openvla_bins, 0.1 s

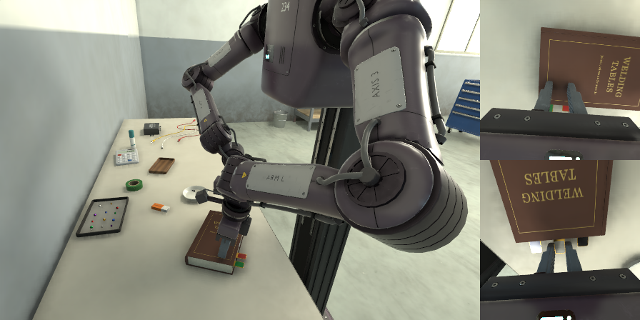R -31 174 832, -5 90 43, -97 -14 17, 17. L -42 233 651, -23 86 45, 21 -41 89, 25. Base. Camera 541, 5 -90 -43

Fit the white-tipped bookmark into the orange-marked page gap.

128 129 126 128 128 128 0 128 128 128 128 128 128 58 128 128 128
